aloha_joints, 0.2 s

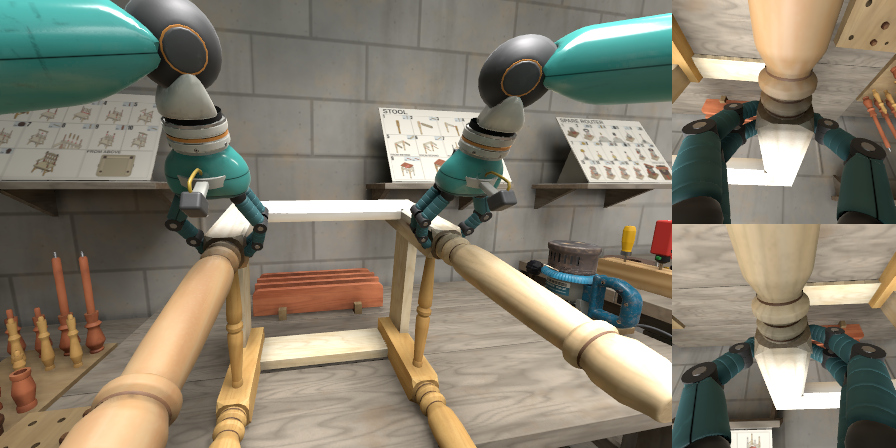R joints 74 77 -54 111 67 -77 -31, 549 -300 1007, 50 -5 -86, 9 100 0, 46, tips 0 -32 145, 12 31 146, -12 31 146. L joints 82 34 -51 95 51 -94 -28, 578 41 1006, 51 -4 -86, 8 100 0, 45, tips 0 32 145, 12 -30 146, -12 -30 146. Torso joints 474. Base. Head -15 8. Camera 198 -23 1086, 96 -25 -15, -25 -97 0
[1.434, 0.597, -0.892, 1.653, 0.887, -1.641, -0.480, 0.36, 0.000, 0.032, 0.145, 0.012, -0.030, 0.146, -0.012, -0.030, 0.146, 1.283, 1.337, -0.947, 1.940, 1.170, -1.337, -0.546, 0.36, 0.000, -0.032, 0.145, 0.012, 0.031, 0.146, -0.012, 0.031, 0.146, 0.474, 0.000, 0.000, 0.000, -0.257, 0.146]

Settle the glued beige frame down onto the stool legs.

[1.439, 0.595, -0.890, 1.645, 0.896, -1.646, -0.484, 0.24, 0.000, 0.000, 0.133, 0.012, -0.006, 0.138, -0.012, -0.006, 0.138, 1.288, 1.332, -0.949, 1.936, 1.171, -1.348, -0.545, 0.24, 0.000, 0.000, 0.133, 0.012, 0.007, 0.139, -0.012, 0.006, 0.139, 0.475, 0.000, 0.000, 0.000, -0.256, 0.147]
